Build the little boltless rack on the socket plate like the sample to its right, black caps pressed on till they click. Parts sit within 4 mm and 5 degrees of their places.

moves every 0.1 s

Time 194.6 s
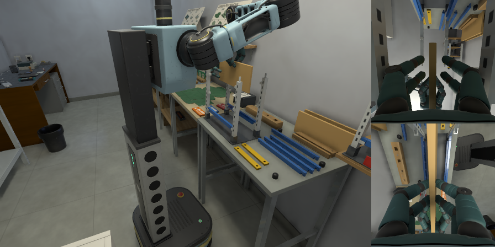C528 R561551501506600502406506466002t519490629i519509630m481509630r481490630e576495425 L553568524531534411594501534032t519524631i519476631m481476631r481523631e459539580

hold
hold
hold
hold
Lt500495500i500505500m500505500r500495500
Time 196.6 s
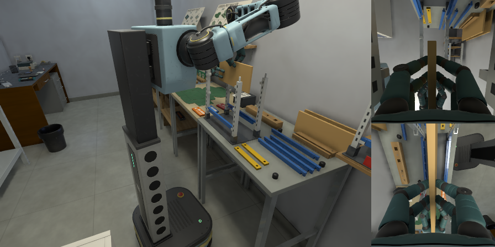C528 R561551501506600502406506466003t518490629i519509630m481509630r481490630e576495425 L553568522532534411594501534003t519508630i519489630m481490630r481509630e460539580

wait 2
Rt500515493i500472483m500472482r500527484
Rt501500500i500501500m500501500r500501500
Rt500498500i500502500m500502500r500498500
Rt500496500i500504500m500504500r500496500
Rt500491500i500509499m500509499r500490499
R499500499t500488501i500511500m500511500r500489500
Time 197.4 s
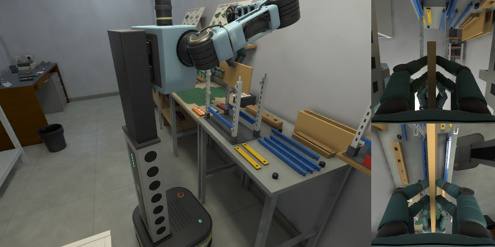C528 R561550501506600502406506466013t519485629i519514631m481514631r481486630e576495425 L553568522531534412594501534003t519508630i519489630m481490630r481509631e460539580

Rt500493501i500508500m500508500r500492500
Rt500497501r500496501
R500495498m500501500
R499485498
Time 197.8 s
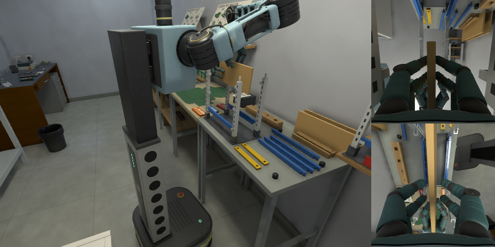C528 R561550501506600502406506466028t519478631i519522631m481522631r481478631e576495425 L553568522531535412594501534003t519508630i519489630m481490630r481509631e460539580

R502475491
R506469480
R512475465 L500504498500500497500
R517489452 L500513498502499493500t500471480i500543462
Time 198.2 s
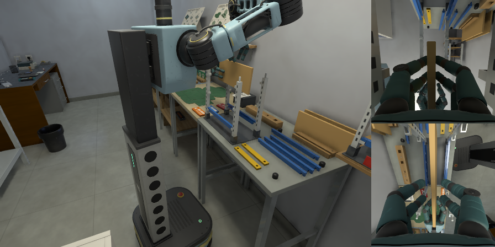C528 R563542496506600502406506466028t519478631i519522631m481522631r481478631e576492420 L553568522532535412594500534003t519508630i519489630m481490630r481509630e460539580

R520507444500500501500 L501525498504499486500
R521524443 L502537499506498480500
R520534445499500501500 L502545499508498476500
R519540447 L502550500509498474500
